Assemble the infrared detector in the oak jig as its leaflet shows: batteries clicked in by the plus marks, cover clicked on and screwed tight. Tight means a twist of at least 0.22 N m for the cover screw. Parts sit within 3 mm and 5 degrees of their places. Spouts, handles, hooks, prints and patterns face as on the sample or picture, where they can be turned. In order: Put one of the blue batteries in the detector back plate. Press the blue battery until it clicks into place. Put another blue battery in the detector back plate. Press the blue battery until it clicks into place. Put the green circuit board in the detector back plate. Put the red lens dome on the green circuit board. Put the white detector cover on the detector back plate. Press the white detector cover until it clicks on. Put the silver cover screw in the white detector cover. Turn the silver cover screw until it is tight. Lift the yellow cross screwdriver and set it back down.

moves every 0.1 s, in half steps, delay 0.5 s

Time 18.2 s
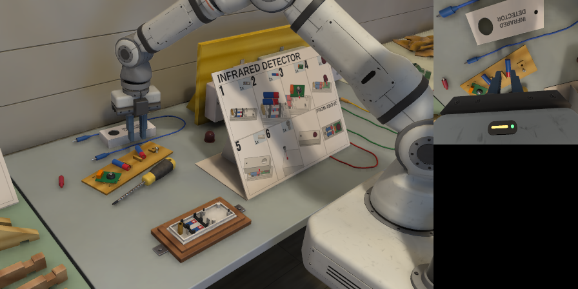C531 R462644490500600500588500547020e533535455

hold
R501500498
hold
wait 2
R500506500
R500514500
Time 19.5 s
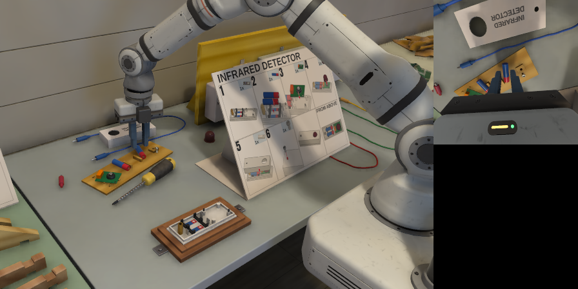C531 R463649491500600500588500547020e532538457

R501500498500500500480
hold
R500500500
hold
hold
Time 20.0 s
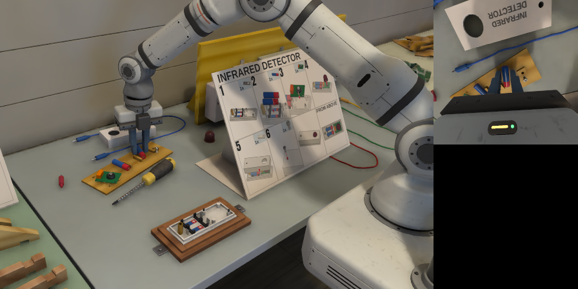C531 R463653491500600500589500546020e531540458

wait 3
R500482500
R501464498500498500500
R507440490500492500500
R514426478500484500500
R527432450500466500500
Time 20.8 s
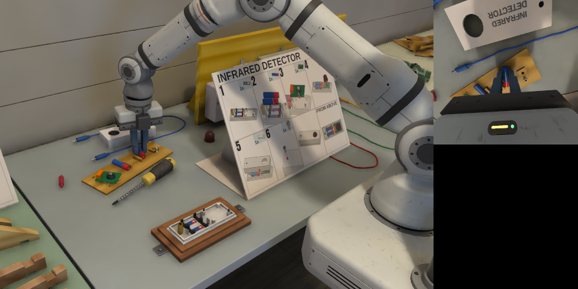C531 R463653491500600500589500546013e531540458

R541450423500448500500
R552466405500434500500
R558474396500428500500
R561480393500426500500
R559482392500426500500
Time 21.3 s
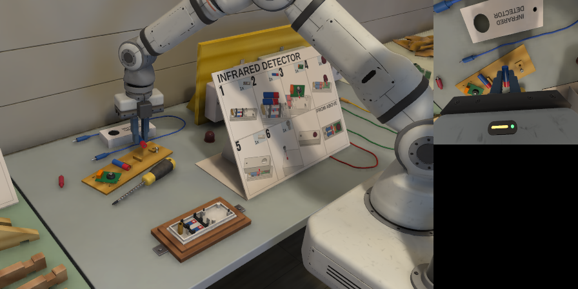C531 R464642489500600500586500551013e535533455

R558484394500426497500
R558488394500424497500
R558492394500424500500
R559494395500426500500
R559494395498426499500
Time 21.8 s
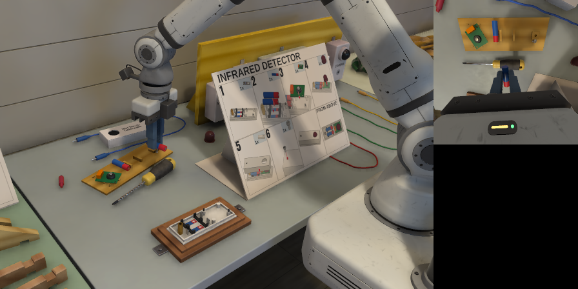C531 R479632462499600501536500593013e549513438

R555498397498428499500
R546516417498442499500
R534532440500458500500
R516542467500478500500
R507536488498492499500
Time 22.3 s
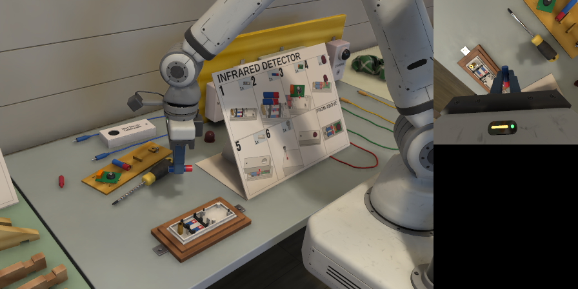C531 R493630436499600501475499597013e558505427

R501522498
R499508502500500500500
hold
R500498500
hold
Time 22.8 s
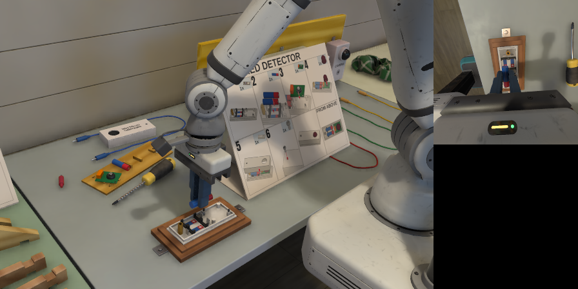C531 R504635417500600501434499575013e561503418

hold
hold
R498508499
R495518496
R494524498500502500500
R494524498
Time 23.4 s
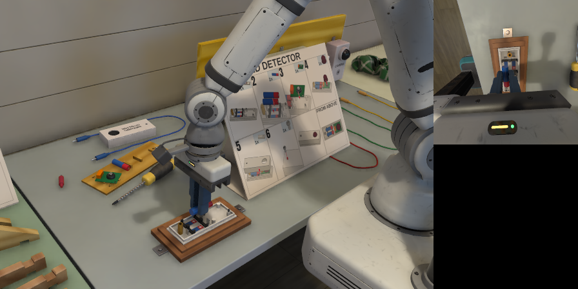C531 R504638417500600500434500575013e559505418

R498520499
R500518500
R500516500
R500514500
R500508500
R500504500500500500510
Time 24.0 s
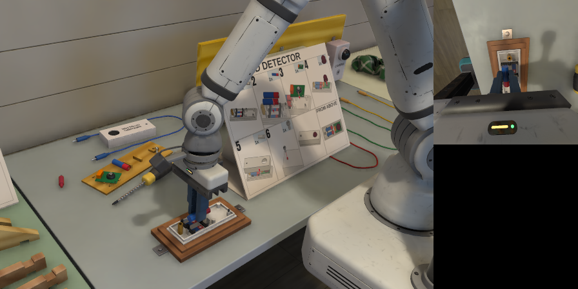C531 R503642416500600500434500575013e555507418

R500500500500500500503
hold
hold
hold
hold
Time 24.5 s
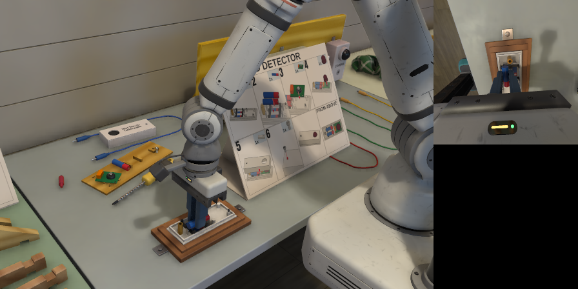C531 R503646416500600500434500575013e552509418

hold
R500494500
R500488500
R500484500
R500486500500500500492
R503492502
R506498505
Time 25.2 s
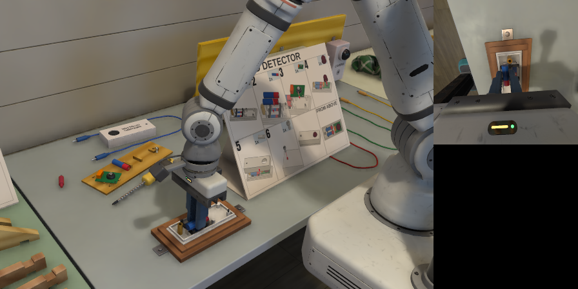C531 R503646416500600500434500575016e552509418

R506506505
R503512502
R500516500
R500516500
R500518500
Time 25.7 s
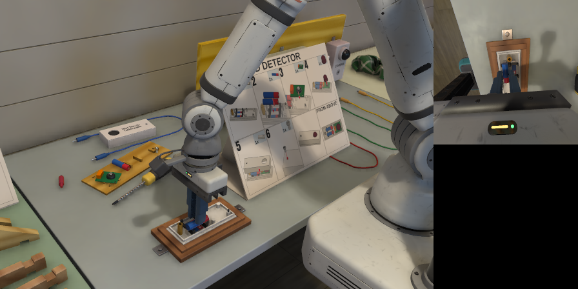C531 R503643417500600500434500575008e554507418

R500516500
R500516500
hold
R500516500
hold
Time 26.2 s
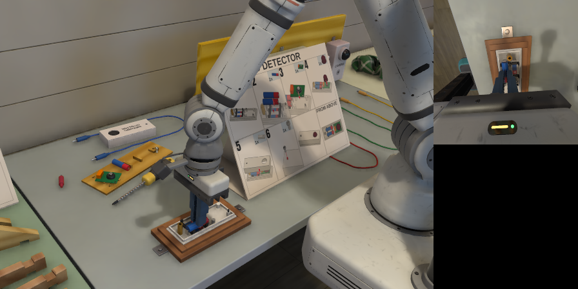C531 R504646417500600500434500575006e553508418

hold
R500500500
R499480502
R491448509500506500500
R482428521499514502513
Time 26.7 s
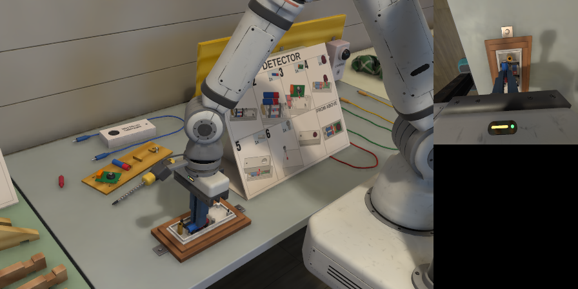C531 R504646417500600500434500575006e552509418

R457442548498530499500
R434468573498546499500
R416490592500556500500
R411498598500562500500
R410504600500564500500
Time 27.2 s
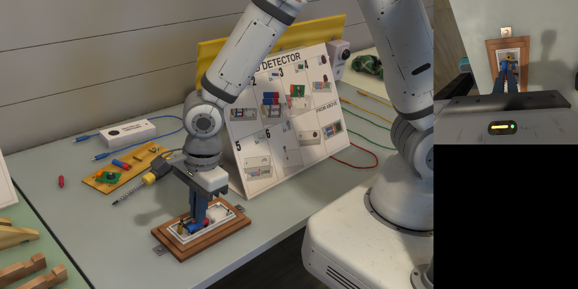C531 R503639418500600500437500577006e559505420

R409508602500564500500
R409512602500564500500
R410514600502564501500
R410518600503562500500
R413522595500560500500
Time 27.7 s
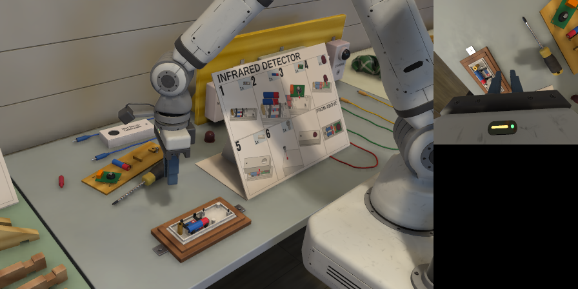C531 R486633437500600499472501596019e552510428

R430536575500548500500
R452546552502534501500
R474546526502518501500
R490538507
R500522500
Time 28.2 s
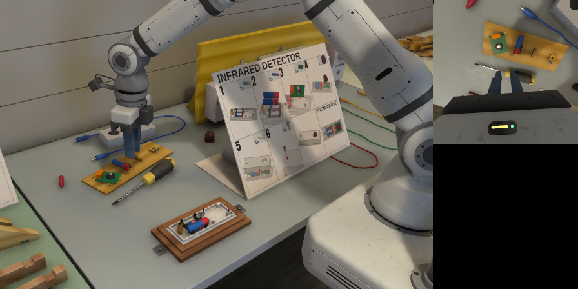C531 R462636464500600500530500595019e535526442

R500506500
hold
hold
hold
hold
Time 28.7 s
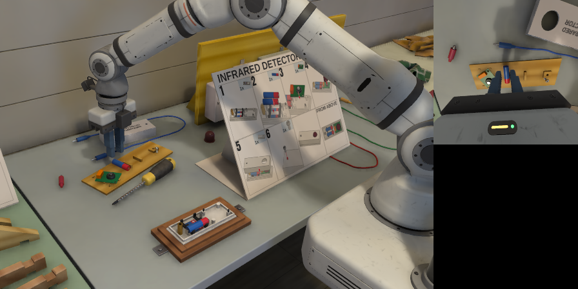C531 R450647476501600499555500583019e526542449

hold
R500506500
R499514502502502501500
R499520502
R500520500
R500518500
R500514500
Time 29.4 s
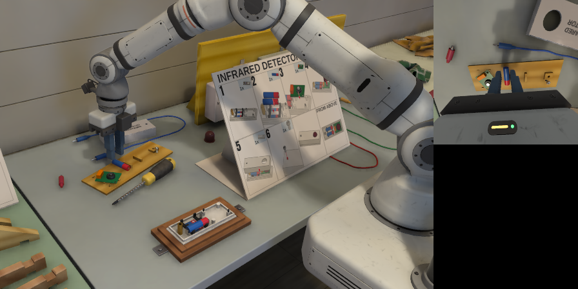C531 R450647476500600500555500584019e526542449

hold
hold
R500500500500500500481
hold
hold
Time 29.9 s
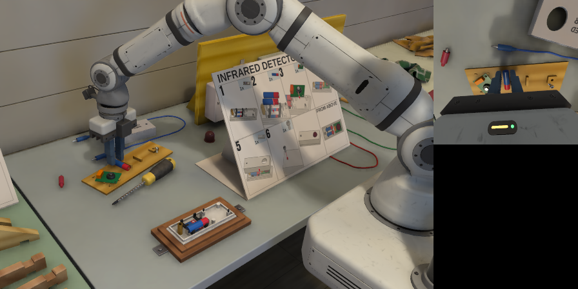C531 R450652476500600500556500583019e525544450

hold
hold
hold
hold
hold
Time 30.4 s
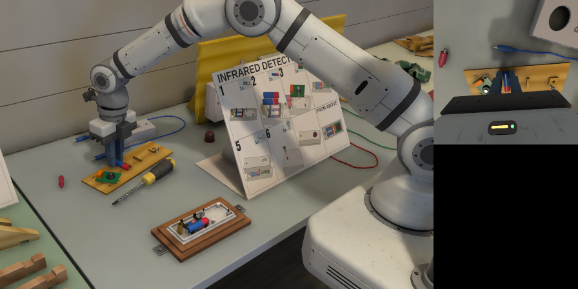C531 R450653477500600500556500583014e524545450

R501484498
R501464498
R506440492500494500500
R516428482500488500500
R536434457500472500500
R554452433500458500500
R568468414500446500500
R576478402500438500500
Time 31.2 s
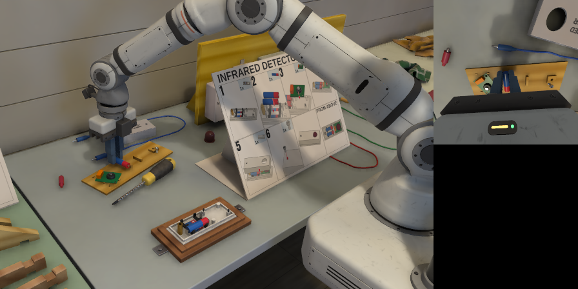C531 R450650476500600500556500583013e525543449

R583484397500434497500
R584488395500434497500
R583492397500434500500
R583494397500434500500
R581498399500434497500
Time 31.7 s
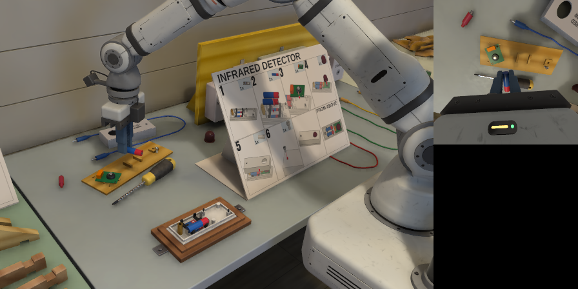C531 R461636463499600500529500596013e536526441

R577504405500438497500
R560520425498452499500
R541536448500466500500
R519542474500482500500
R507536490
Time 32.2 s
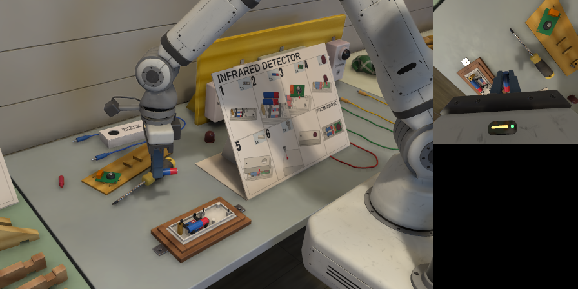C531 R483633436499600500468499595013e550510427

R503520500
hold
R500500500
hold
hold
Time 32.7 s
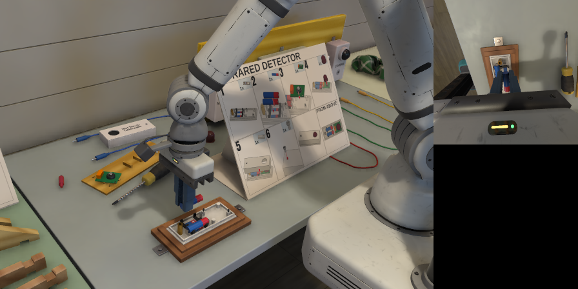C531 R497640418500600500434500575013e553508419

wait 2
R499512502498500499500
R497522500
R497524500
R500518500
R501510498
R500504500500500500510
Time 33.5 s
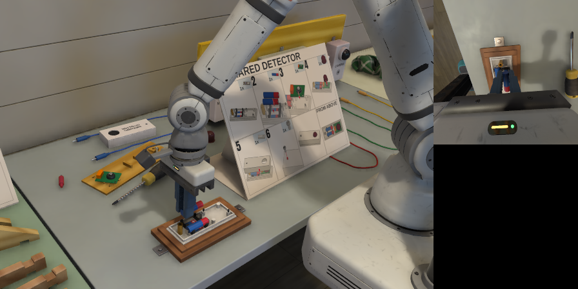C531 R497642418500600500434500575013e553508419

R500500500501500498503
hold
R500498500500500500500
R500498500
hold
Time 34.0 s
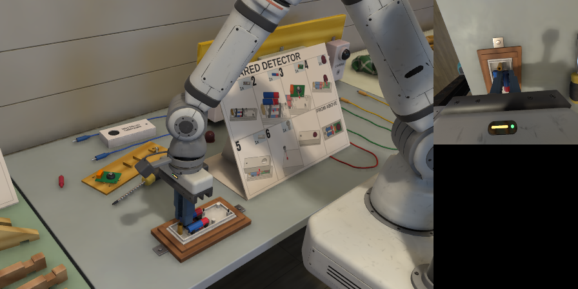C531 R496647418500600499434501575013e549511419

hold
hold
hold
R500494500
R500490500
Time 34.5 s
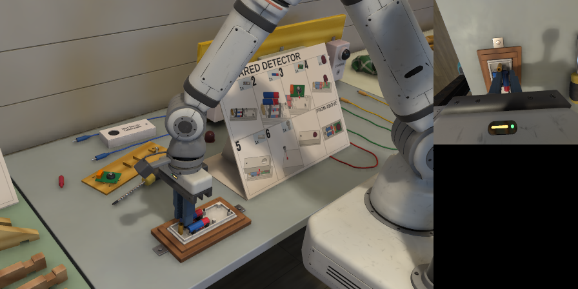C531 R496646418501600500434501575016e549511419

R500486500
R502486501500500500492
R506492505
R515498511
R517500515
R515500513
R509506509
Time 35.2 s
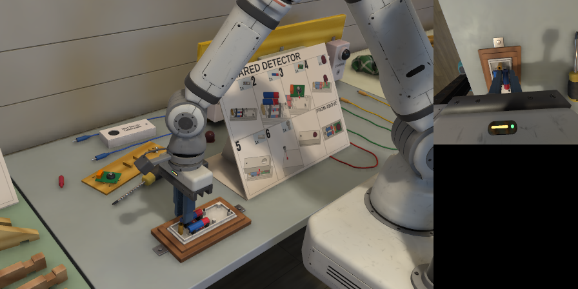C531 R496644418501600500434501575016e550510419

R503512502
R500516500
R500516500
R500516500
R500516500
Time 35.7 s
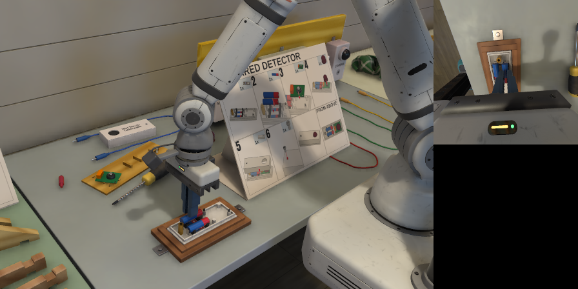C531 R500644421501600500434501575006e552509420

R500516500
hold
hold
R502500501
R499480502
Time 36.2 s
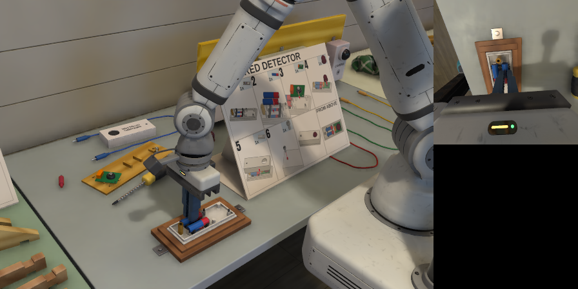C531 R500646421500600500434501575007e550510421

R491450509500506500500
R479428519499514502519
R452444539500530500500
R425470559500546500500
R406492575500558500500
